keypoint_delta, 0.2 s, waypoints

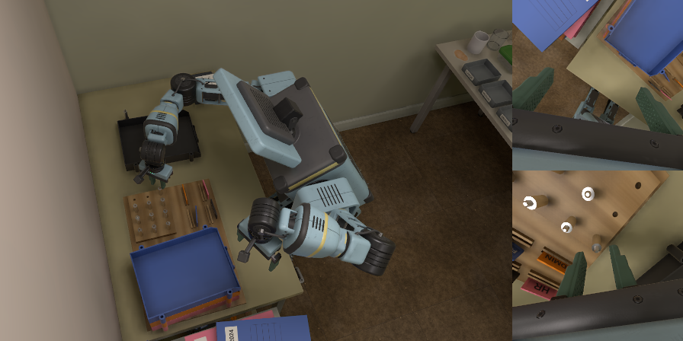R -245 1508 921, -1 100 1, -93 -1 38, 32. L 99 1180 514, 0 100 0, -71 0 70, 110. Base. Camera 1611, 7 83 55, 100 -8 0

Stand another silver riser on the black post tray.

R500509499501500500501500500 L500500500 B500500500
